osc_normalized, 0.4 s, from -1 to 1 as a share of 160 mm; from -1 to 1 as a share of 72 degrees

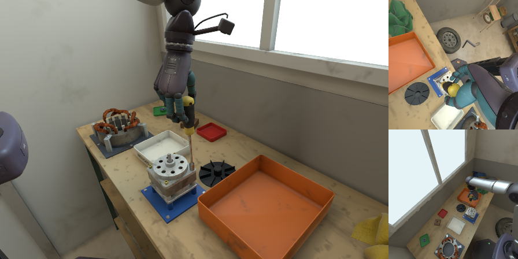R 505 -249 1126, 34 20 -92, -84 -37 -39, 44, tips 15 17 125, 24 76 126, 7 76 125, -10 40 66, -22 39 59. Base. Camera 221 -652 1360, 51 69 -51, 78 -62 -5

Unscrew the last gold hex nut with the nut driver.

[-0.003, 0.009, -0.034, -0.001, -0.047, -0.426, 0.08, 0.000, 0.000, 0.000, 0.000, 0.000, 0.000, 0.000, 0.000, 0.000, 0.000, 0.000, 0.000, 0.000, 0.000, 0.000, 0.000, 0.000, 0.000]
